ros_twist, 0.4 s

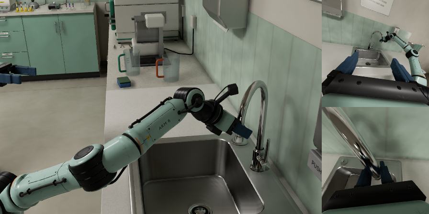R 493 -617 1146, 71 -39 -59, -48 -88 0, 27. L 236 70 1254, 48 -87 -7, -87 -49 8, 94. Camera -406 -1033 1668, 71 57 -41, 62 -78 -2

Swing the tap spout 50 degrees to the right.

right_twist: {linear: {x: 0.000, y: -0.010, z: 0.000}, angular: {x: 0.00, y: 0.00, z: 0.00}}
right_gripper: {position: 0.024}
left_twist: {linear: {x: 0.000, y: 0.000, z: 0.000}, angular: {x: 0.00, y: 0.00, z: 0.00}}
left_gripper: {position: 0.094}
